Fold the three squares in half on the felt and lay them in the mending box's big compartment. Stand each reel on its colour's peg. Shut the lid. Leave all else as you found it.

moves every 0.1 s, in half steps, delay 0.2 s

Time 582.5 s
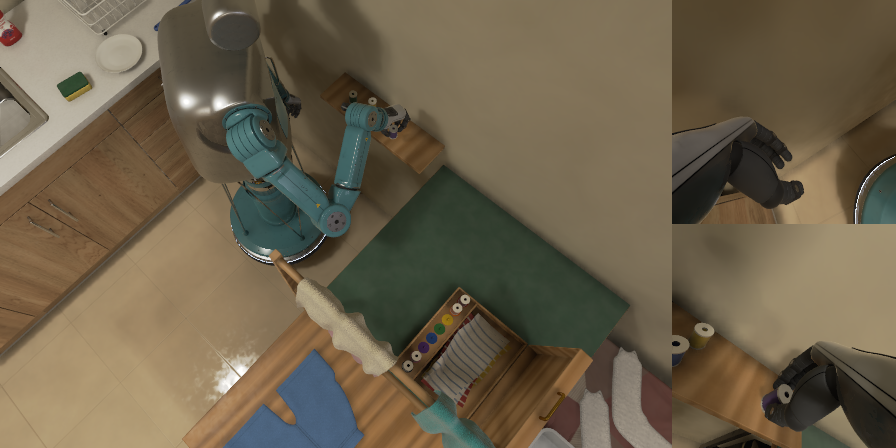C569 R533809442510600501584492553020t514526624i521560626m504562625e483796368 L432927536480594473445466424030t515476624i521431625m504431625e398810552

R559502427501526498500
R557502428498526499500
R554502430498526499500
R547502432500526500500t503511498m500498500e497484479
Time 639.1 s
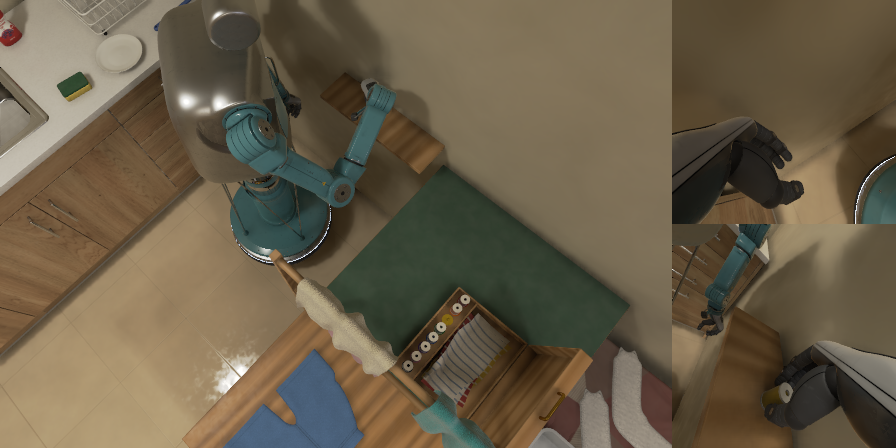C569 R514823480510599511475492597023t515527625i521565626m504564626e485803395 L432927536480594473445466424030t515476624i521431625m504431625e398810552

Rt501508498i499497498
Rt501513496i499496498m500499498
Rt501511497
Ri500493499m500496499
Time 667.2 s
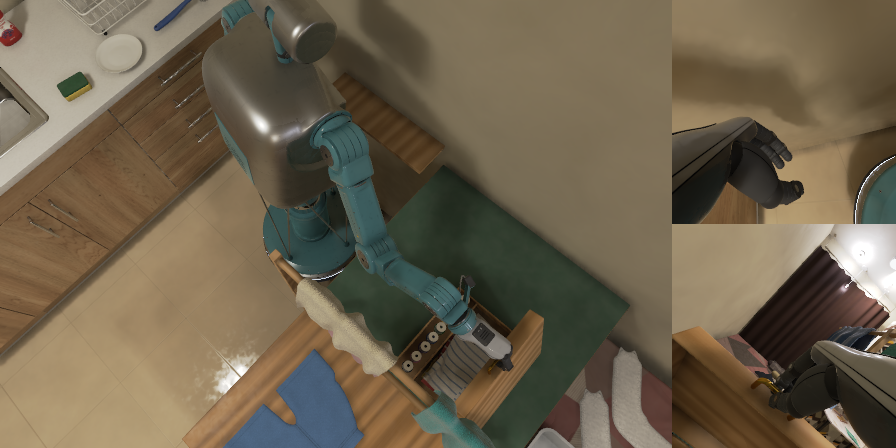C569 R582781277534588468565453440000t516539625i522552626m504553625e514797346 L441927520490594467474466410030t515476624i521431625m504431625e404810524

R522496479 B496515500
R522496479 B496515500
R522496479 B497516500
R522496479t499511496m500499499 B497516499
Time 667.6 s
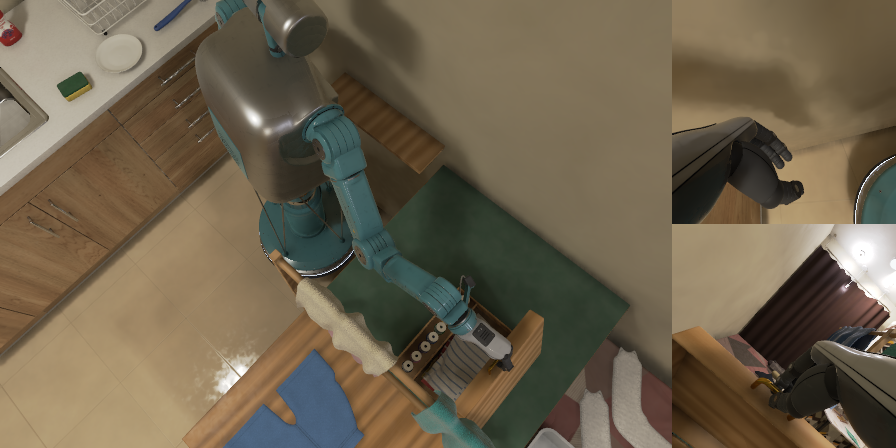C569 R582781277534588468565453440000t516539625i522552626m504553625e512793349 L436927525490594467474466410030t515476624i521431625m504431625e399810529

R522496479 B496516499
R523496477 B496516500
R520496478 B497515500
R519496479 B497515500
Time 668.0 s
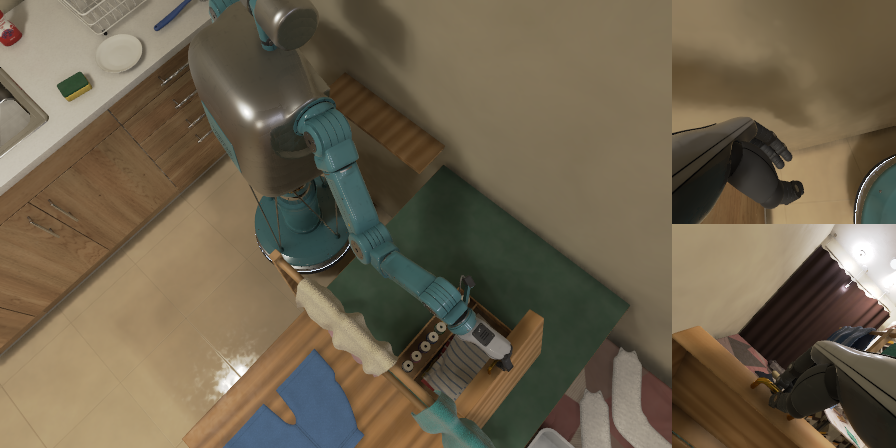C569 R582781277534588468565453440000t516539624i522552626m504554625e509789351 L431927530490594467474466410030t515476624i521431625m504431625e394810534

R519494479 B497515500
R518494481 B497514500
R518494481 B497513500
R517494483 B497512500
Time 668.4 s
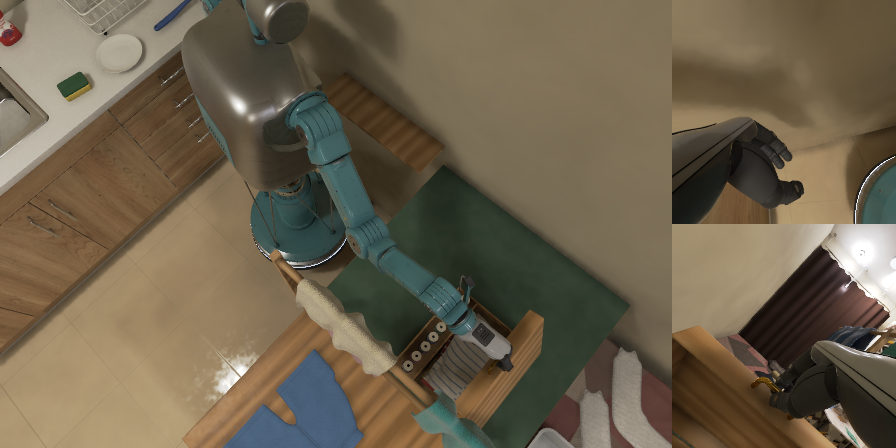C569 R582781277534588468565453440000t516539624i522552626m504554625e508784354 L426927535490594467474466410030t515476624i521431625m504431625e389810539

R515494486 B497511500
R514494487 B498510500
R511494488 B498509500
R510494490 B498508500
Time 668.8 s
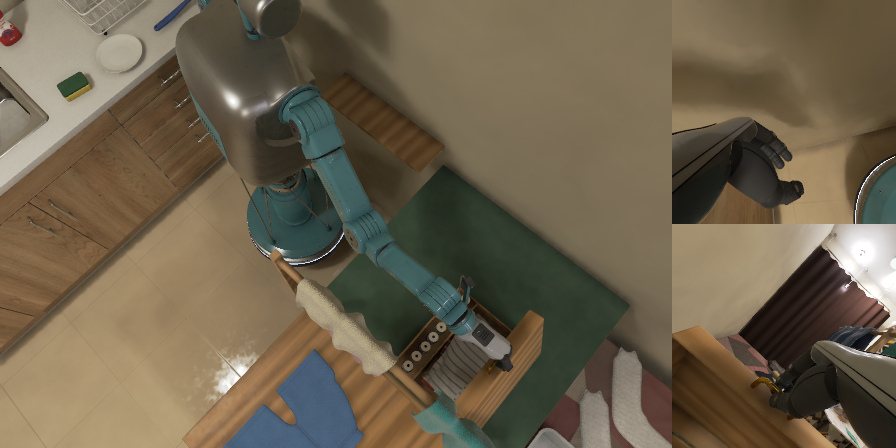C569 R582781277534588468565453440000t516539624i522552626m504554625e506780356 L422927539490594467474466410030t515476624i521431625m504431625e385810542

R506494492 B499506500
R505494493 B499505500
R505494496 B499503500
R501494498 B500502500
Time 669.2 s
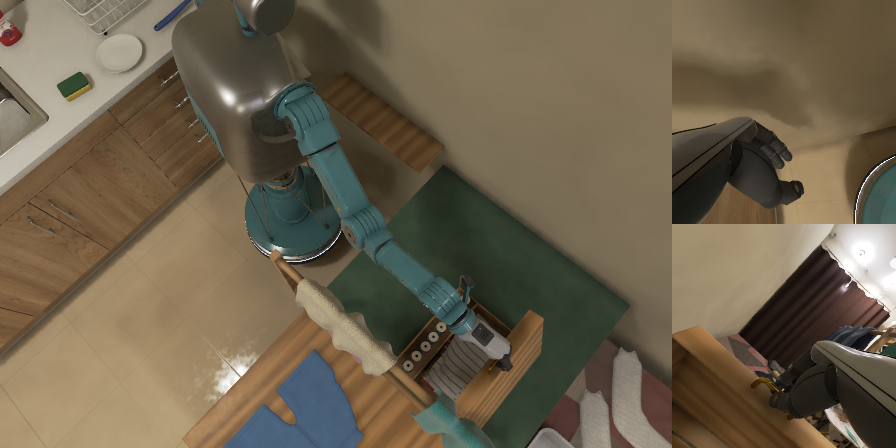C569 R582781277534588468564453440000t516539624i522552626m504554625e506777357 L420927541490594467474466410030t515476624i521431625m504431625e383810544

hold
hold
hold
R490500508498500499500
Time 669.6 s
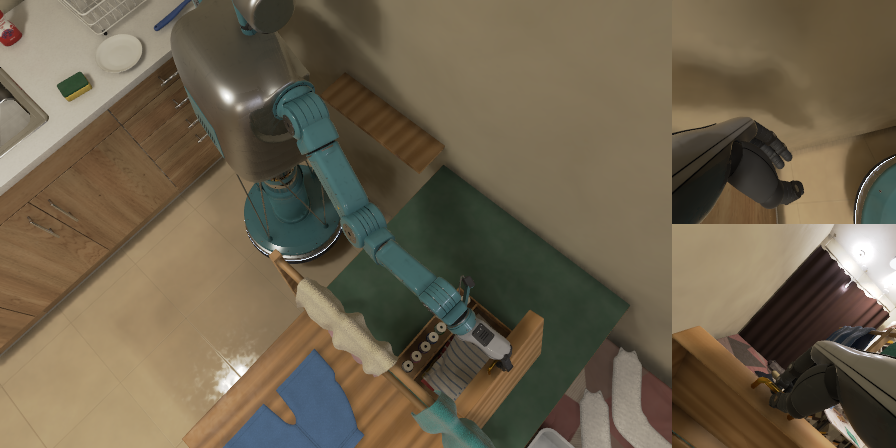C569 R582781277534588468564453440000t516539624i522552626m504554625e506776357 L420927541490594467474466410030t515476624i521431625m504431625e383810545

R480504515498500496500
R472508522498500496500
R471510524496500495500
R471512524496500495500
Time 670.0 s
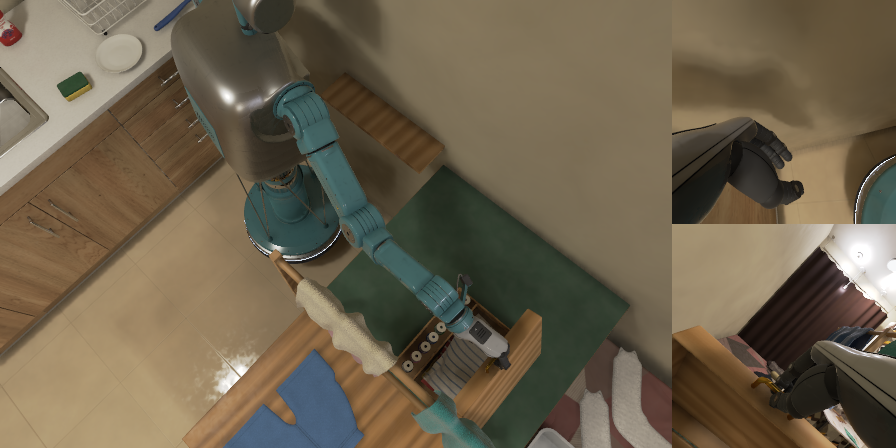C569 R580782279536587467563451440000t516539624i522552626m504554625e503782359 L420927541490594467474466410030t515476624i521431625m504431625e383810545

R470514526496498495500
R468516529495498497500
R465518529495500497500
R465522529495500494500
